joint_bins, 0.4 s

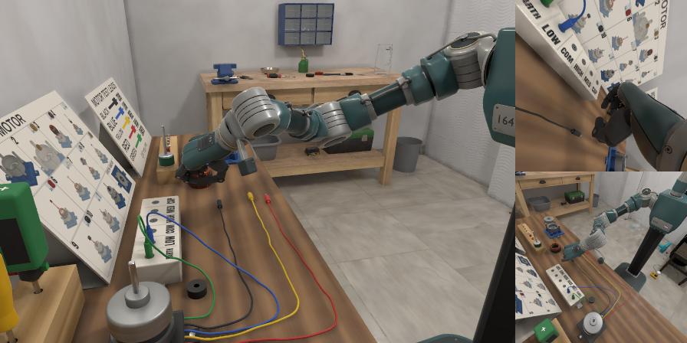R joints 57 28 -47 83 7 -98 29, 666 -250 907, -9 -52 -85, 97 -23 3, 9, tips 17 30 107, 18 64 108, 6 43 74, -10 41 66, -21 39 60. Torso joints 647. Base. Camera 773 449 1222, -29 -88 -38, -95 32 -1

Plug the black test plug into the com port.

112 146 104 146 106 126 116 24 128 128 128 128 128 128 128 128 128 128 128 128 128 128 128 128 128 128 128
